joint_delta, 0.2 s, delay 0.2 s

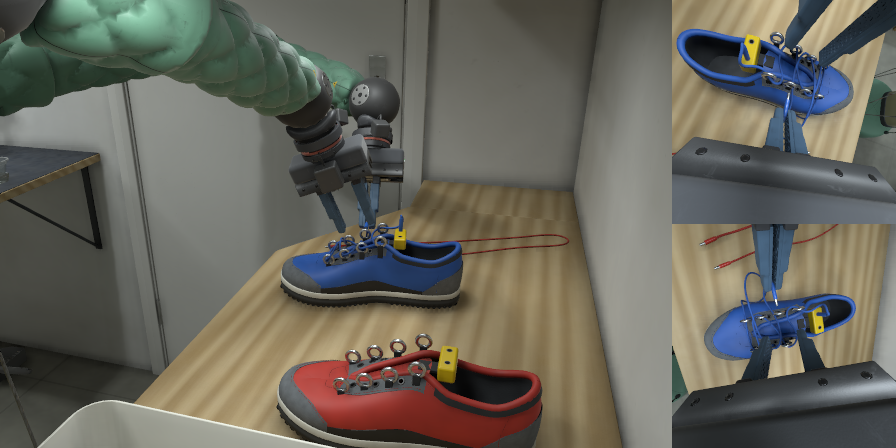R joints 111 9 -112 99 87 -58 -1, 760 206 133, 33 18 -93, 94 2 34, 36. L joints 99 61 -106 103 -59 60 -58, 771 289 97, 1 -55 -83, -100 -1 0, 4. Torso joints 549. Base. Camera 863 -610 467, -15 91 -38, 99 15 -1

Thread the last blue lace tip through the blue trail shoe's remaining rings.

R485484498476493503497474 L497500502499504497497496 B500500500
